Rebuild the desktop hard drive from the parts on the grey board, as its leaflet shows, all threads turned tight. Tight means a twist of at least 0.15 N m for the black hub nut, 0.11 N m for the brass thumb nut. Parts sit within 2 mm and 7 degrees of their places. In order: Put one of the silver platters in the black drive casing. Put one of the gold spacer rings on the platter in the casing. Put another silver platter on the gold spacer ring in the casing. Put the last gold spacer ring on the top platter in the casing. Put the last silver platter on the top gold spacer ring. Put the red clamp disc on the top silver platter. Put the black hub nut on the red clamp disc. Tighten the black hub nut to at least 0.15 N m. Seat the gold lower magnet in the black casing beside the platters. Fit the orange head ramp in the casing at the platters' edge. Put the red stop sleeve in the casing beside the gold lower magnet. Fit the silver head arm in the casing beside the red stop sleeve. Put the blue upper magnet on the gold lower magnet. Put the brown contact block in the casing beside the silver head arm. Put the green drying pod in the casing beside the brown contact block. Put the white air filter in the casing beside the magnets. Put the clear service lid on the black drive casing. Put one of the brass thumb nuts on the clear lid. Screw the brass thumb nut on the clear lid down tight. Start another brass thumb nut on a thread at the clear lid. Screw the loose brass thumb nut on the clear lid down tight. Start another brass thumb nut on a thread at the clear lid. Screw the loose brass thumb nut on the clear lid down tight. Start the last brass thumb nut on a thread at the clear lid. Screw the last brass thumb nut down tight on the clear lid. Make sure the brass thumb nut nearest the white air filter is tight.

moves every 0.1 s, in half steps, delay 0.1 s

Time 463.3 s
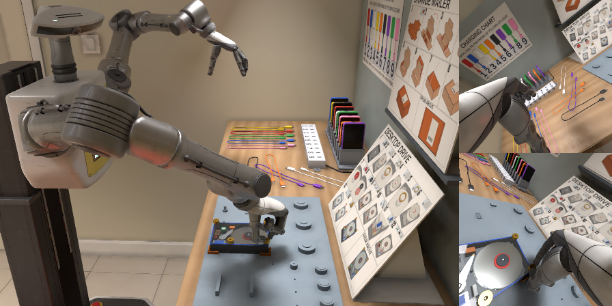C522 R521654477502600501587497549001t518538623i519562624m507549568r489546560e450557411 L497584638500600500400500509103t509510633i525388635m506387635r489387631e399546688

R500506497500536500500t501512495i502490495
R500506497500546500500t501512495
R503506498500550500500t501511495
R503506498499552498500t501511495
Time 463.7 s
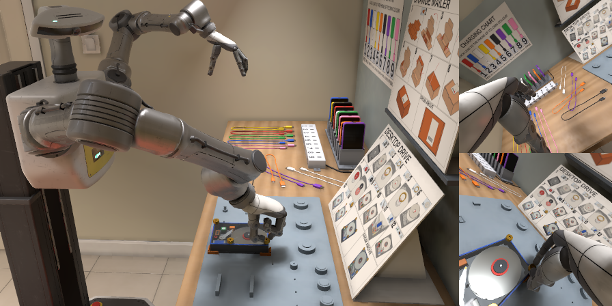C522 R521655477503600501596497526001t518539623i519563624m507549568r489546560e451555413 L496584639500600500400500509103t509510633i525388635m506387635r489387631e399546688

R503506498499574498500t501511496
R503506498500602500500t501511496e565514556
R502506499500622500500t501512496
R503506500498626501500t501512496i501491496
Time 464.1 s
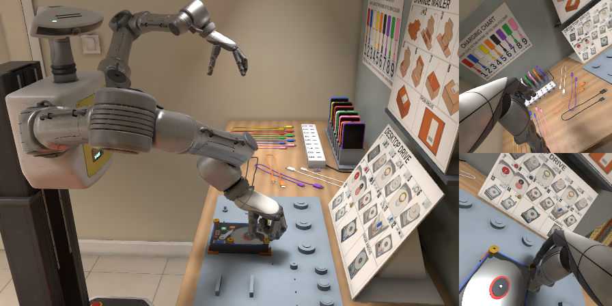C522 R520655477503600500598497479001t518538623i519562624m507549568r489546560e457559417 L496584638500600500400500509103t509510633i525388635m506387635r489387631e399547688

R503506500498628501500t501512496
R503506500498628501500t501512496e576532598
R504506499496626501500t501512495
R504508499497628502500t501512495e553538580
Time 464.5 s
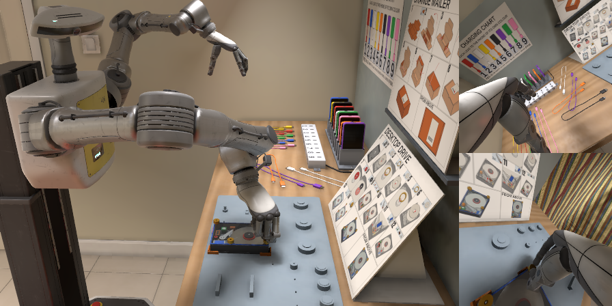C522 R520654477502600498545497411001t517538623i519562624m507549568r489546560e472565433 L497584639500600500400500509103t509510633i525388635m506387635r489387631e399547688

R504508499498628501500t501512495e541520574
R504506499498628501500t501512496e533512568
R506506498498626501500t501512496e523512550
R506506498500626500500t501512496e515526526
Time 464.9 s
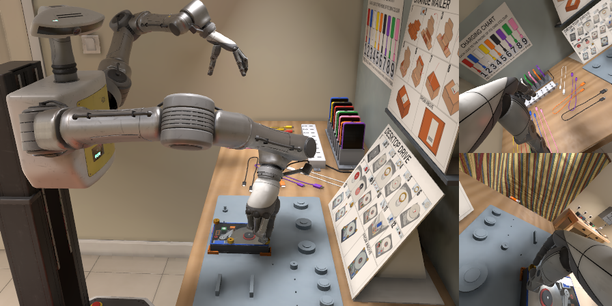C522 R520655477497600496448496415001t518538623i519562624m507549568r489546560e480570447 L497584639500600500400500509103t509510633i525388635m506387635r489387631e399546688

R505506496500628500500t501512496
R506506495500628500500t501512495
R505508494500626500500t501512495e485538456
R504508495502626499500t501512495e473526438
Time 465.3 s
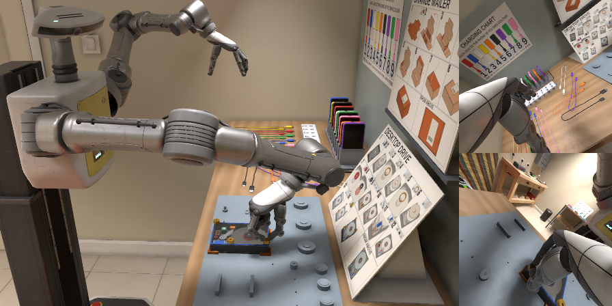C522 R520655478496600499401495487001t518538623i519562624m507549568r489546560e481578447 L497584638500600500400500509103t509510633i525388635m506387635r489387631e399547688

R504508495502628499500t501512495e458518417 Le482494496
R502506493502628499500t501512496e440514400
R502506493501628502500t501512496
R502506493503628500500t501512495
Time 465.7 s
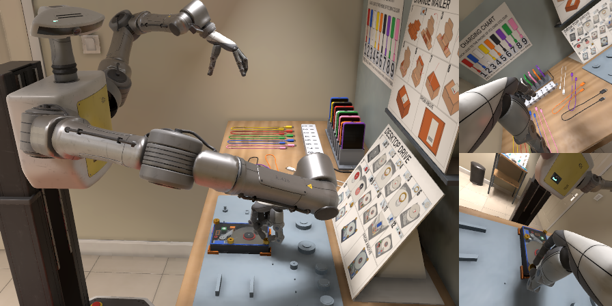C522 R521655478497600502427497569001t518538623i519562624m507549568r489546560e473582431 L496584638500600500400500509103t509510633i525388635m506387635r489387631e399546688

R502506493503628500500t501512495
R502506493502628499500t501512495
R501506494502628499500t501512495
R501506494503626498500t501512495e437430460
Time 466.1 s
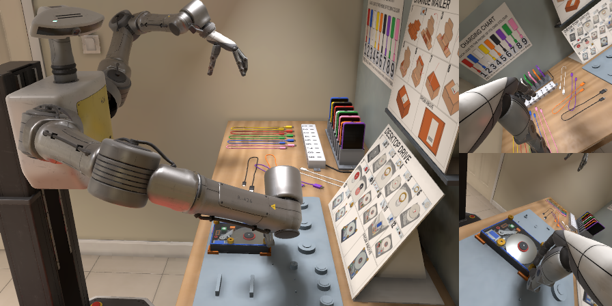C522 R521655477500600502509498600001t518538623i519562624m507549568r489546560e456580412 L496584638500600500400500509103t509510633i525388635m506387635r489387631e399547688

R501506494504588499500t501512495
R500504497504540499500t501512495
Rt501512495
Rt501512495
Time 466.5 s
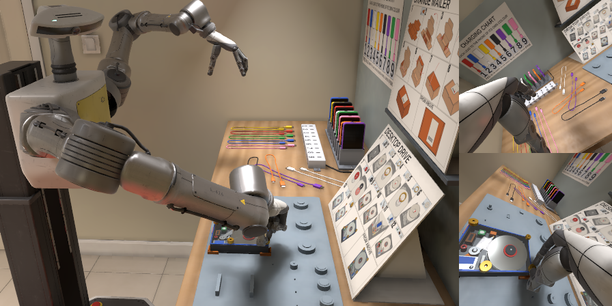C522 R521655477502600503556497583001t518538623i519562624m507549568r489546560e448570406 L497584638500600500400500509103t509510633i525388635m506387635r489387631e399546688

Rt501510496i502493497
Rt500504499i500497499
R500504497500496500500t500499500i499500500
R502504499500460500500i500501500
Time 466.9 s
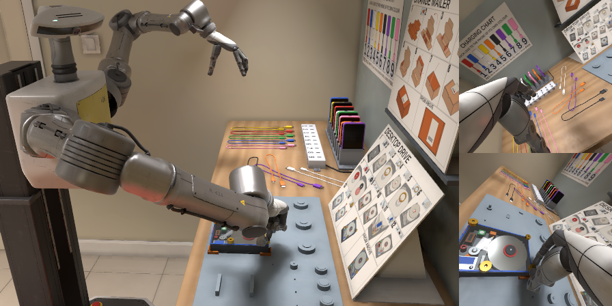C522 R521655477502600503556496583001t518538623i519562624m507549568r489546560e447570406 L497584638500600500400500509103t509510633i525388635m506387635r489387631e399546688

R503502498500412500500t500498500i500501500
R504502499501382502500t500498500i500502500m500500501r500500501
R504502499501374502500t499497500i499504500m500499502r500499502
R504504502501374502500t499494500i499507500m500499505r500498505
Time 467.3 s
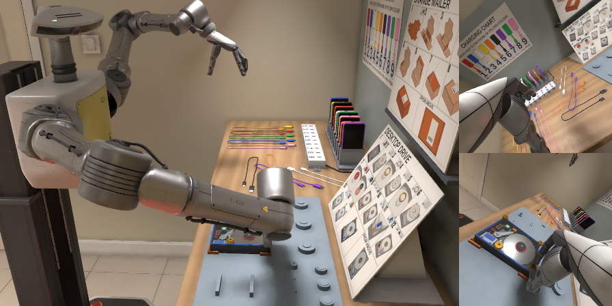C522 R521654477500600504497496600004t517536623i519564624m507549568r489546561e453579409 L497584638500600500400500509103t509510633i525388635m506387635r489387631e399546688

R504502502498374501500m500500506r500499506e594508602
R503502500498374501500m500500507r500499506
R503500500498372501500t500499500i500501500m500500506r500499506
R500502500497372502500m500499505
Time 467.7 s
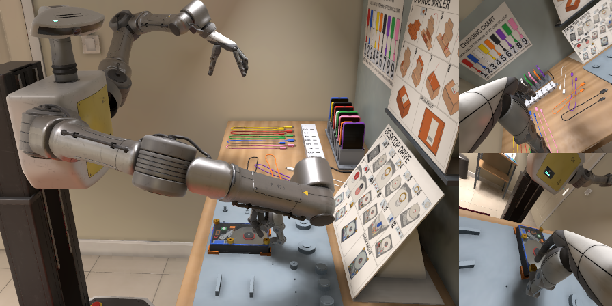C522 R521655477498600504428496569012t516531623i518571624m507548575r489544567e470583427 L497584638500600500400500509103t509510633i525388635m506387635r489387631e399546688

R500502500496372501500
R502500499496374501500r500500501
R502500499497374500500e525446564
R500500497497374500500
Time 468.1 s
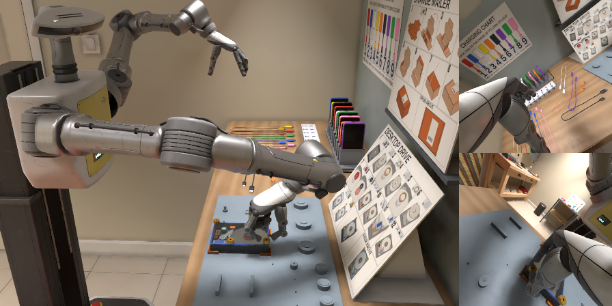C522 R520655477496600500403496477012t516531623i518571624m507547579r489543571e480580444 L497584638500600500400500509103t509510633i525388635m506387635r489387631e399546688

R500502497497372500500
R502502496497372500500
R502500496497372500500m499500501
R502500496499374498500
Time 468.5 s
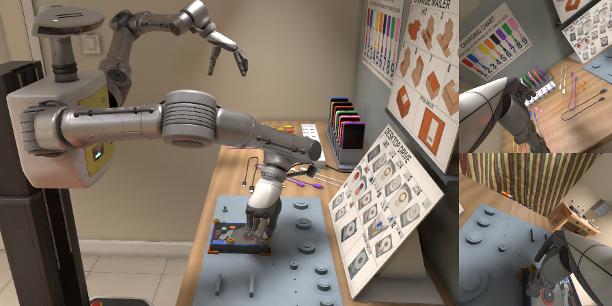C522 R520655477498600497458496409012t516531623i518571624m507547579r489543571e481569448 L497584638500600500400500509103t509510633i525388635m506387635r489387631e399546688

R502502496500374500500e473436478
R504502495500374500500
R502500496500374500500
R502500496502372499500
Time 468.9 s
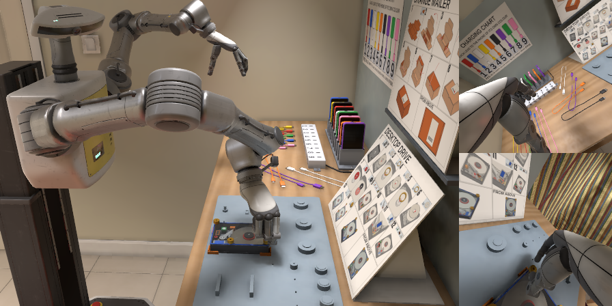C522 R521655477501600496544496410012t516531623i518571624m506547580r489543571e475557442 L497584638500600500400500509103t509510633i525388635m506387635r489387631e399546688

R502502496502372499500e434466422
R502502496502372499500
R502502496503374500500e428474431
R502500496504400499500
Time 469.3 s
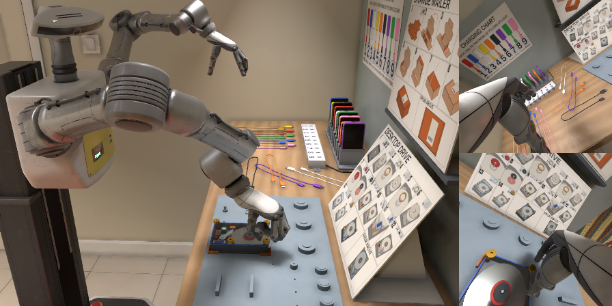C522 R521655477503600498598497478012t516531623i518571624m506547580r489543571e462551426 L496584638500600500400500509103t509510633i525388635m506387635r489387631e399546688

R503500498503432498500
R504502499503454498500
R502506499503458500500
R500506497504460502500
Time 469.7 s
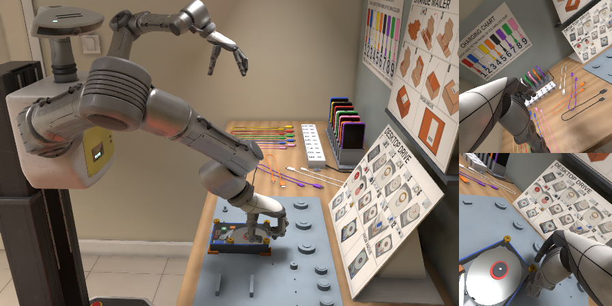C522 R521655477504600500597496522012t516531623i518571624m506547580r489543571e455548420 L497584638500600500400500509103t509510633i525388635m506387635r489387631e399547688

R504506499503460500500e530432577
R506500498502470499500
hold
R504500495501496502500
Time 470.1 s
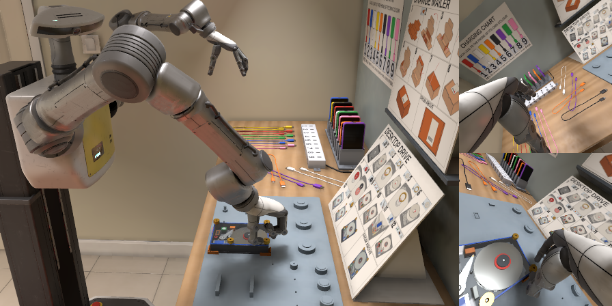C522 R521655477504600501588496548012t516531623i518571624m506547580r489543571e459538431 L497584639500600500400500509103t509510633i525388635m506387635r489387631e399546688

hold
hold
Rt500501500i500499500
Rt501505500i500495500
R503504498t501506500i500494500
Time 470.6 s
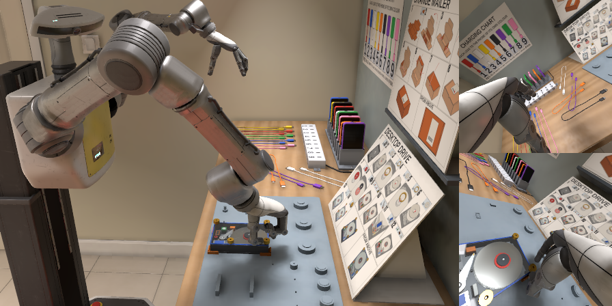C522 R521655477503600502587496549012t516531623i518571624m506547580r489543571e460535435 L497584638500600500400500509103t509510633i525388635m506387635r489387631e399546688

Rt501506500i501494500
Rt501506500i501494500
Rt501503500i501494500
Rt500502499i500498499
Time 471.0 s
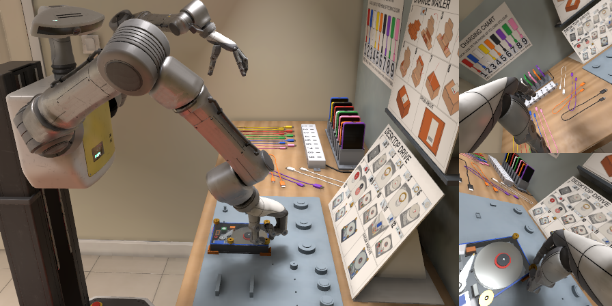C522 R521655477503600502587496549003t517537623i519565625m506547580r489543571e460536435 L497584638500600500400500509103t509510633i525388635m506387635r489387631e399546688

Rt501505498i501495497m500500499
R503504498t501507497i501495496m500500497r500500497
R503506500500512500500t501507498
R500506500501530502500t501507498i500496499m500500497r500500497e462570403
R499504496501544502500m500500497r500501497
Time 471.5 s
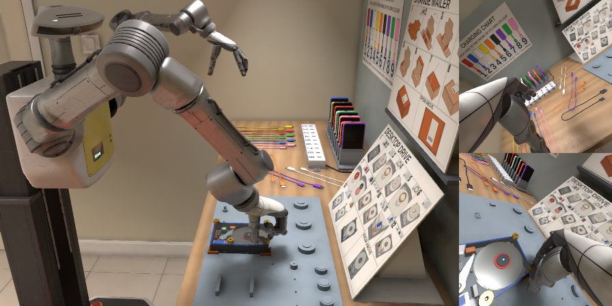C522 R521655477503600501589496546001t517537622i519562623m506547578r489544569e459538431 L497584639500600500400500509103t509510633i525388635m506387635r489387631e399546688

R504504495500548500500
R505504496499550498500m500500498
R505506496499564498500
R503506498500592500500e548516541
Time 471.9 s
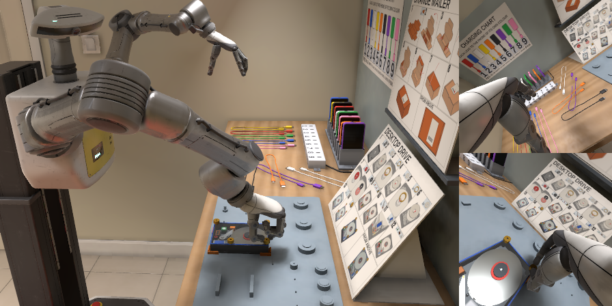C522 R521655477503600501599497516001t518538623i519563623m506547575r489544566e455550419 L496584639500600500400500509103t509510633i525388635m506387635r489387631e399547688

R502506496500616500500
R502506499498626501500
R502506499497626500500e580522597
R503506500497628500500
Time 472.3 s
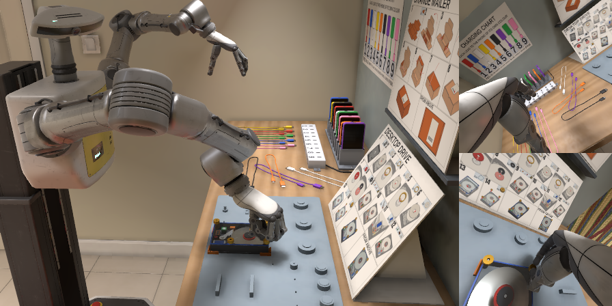C522 R520655477503600499584497445001t518538623i519562624m506547574r489545566e465555428 L496584639500600500400500509103t509510633i525388635m506387635r489387631e399547688

R503506500498628501500
R503506500498626501500
R504506499498628501500
R504506499498628501500e534550552
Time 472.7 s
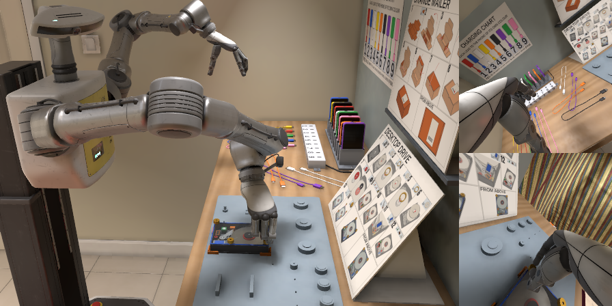C522 R520655477500600497510497401000t518538623i519562624m507547574r489545566e477562442 L497584639500600500400500509103t509510633i525388635m506387635r489387631e399546688

R504506499498628501500t501508497i501495498m500501498r500500498e525538544
R506506498500626500500t501509496r500501498
R506506498500626500500t501510496i501493497m500500497r500501497
R505506496500628500500t501511496i501492496m500500497e500550483
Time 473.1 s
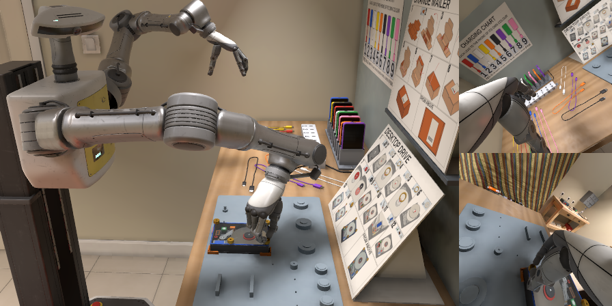C522 R520655478497600497428496430001t518538623i519562624m507548573r489545564e482572449 L497584639500600500400500509103t509510633i525388635m506387635r489387631e399546688

R505506496500628500500t501512496i501491496r500501498 Le482494496
R505506496500628500500t501512496i502491496m500501498r500501498
R504506495502628499500t501511496m500501498e462522426
R504508495502626499500t501511496 Le481492494
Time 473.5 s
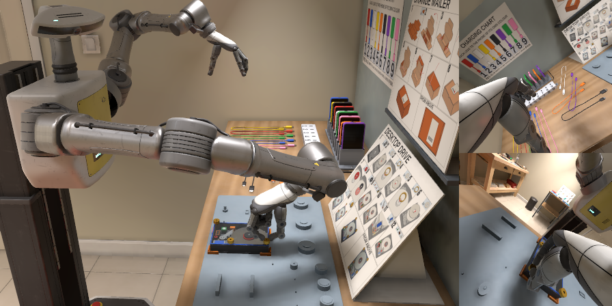C522 R521655478496600500401496513000t518539623i519562624m507548569r489546562e479582441 L497584638500600500400500509103t509510633i525388635m506387635r489387631e399547688

R502508493500626500500t501511496r500500499e433508398
R502508493501628502500t501511496e420502393
R502508493503628500500t501511496
R501508494502628499500t501511496
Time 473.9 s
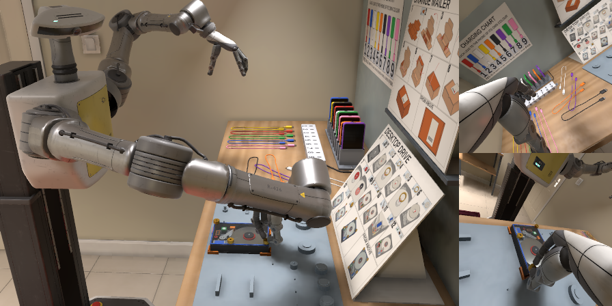C522 R521655478498600502447497585001t518539623i519563624m507549568r489546560e467583422 L496584638500600500400500509103t509510633i525388635m506387635r489387631e399547687

R501508494502628499500t501511496
R501508494502628499500t501512495
R499506496504606499500t501512495
R500506497506558498500t501511495
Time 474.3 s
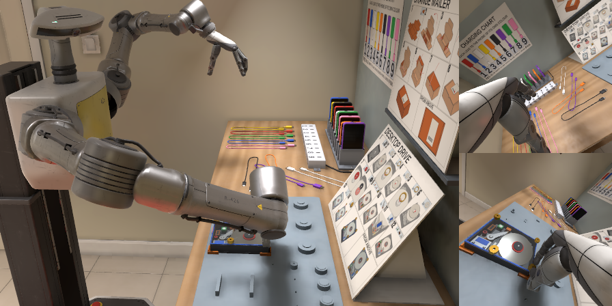C522 R521655477501600502534498594001t518539623i519563624m507549568r489546560e450576407 L496584638500600500400500509103t509510633i525388635m506387635r489387631e399547688

Rt501512495
Rt501512496
Rt501512496
Rt501506498i501495498
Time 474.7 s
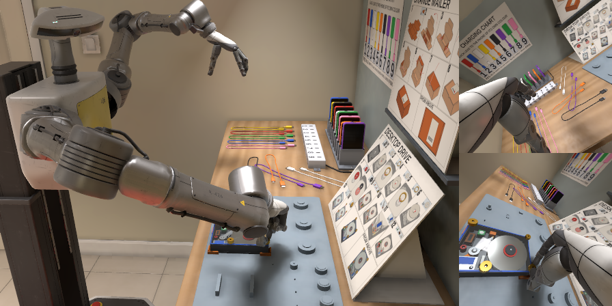C522 R521655477502600504556496583001t518538623i519562624m507549568r489546560e447572405 L497584638500600500400500509103t509510633i525388635m506387635r489387631e399547688

R502504499t500501500i500499500
R502504499498478501500t500499500i500501500
R502504499498432501500
R504502499500392500500t500498500i500502500e556550535
R504502499501376502500t500497500i500503500m500499502r500499502
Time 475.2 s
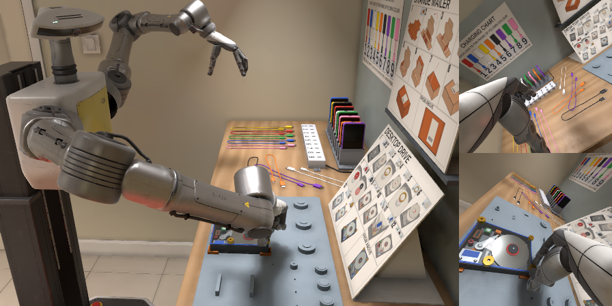C522 R521655477501600503539497592002t518538623i519563624m507549568r489546560e448576406 L496584639500600500400500509103t509510633i525388635m506387635r489387631e399547688

R504504502501372502500t499494500i499506500m500499504r500499504
R502504503501372502500i499506500m500499507r500499506
R504502502498374501500m500499508r500499506
R503500500498374501500m500500506r500499505
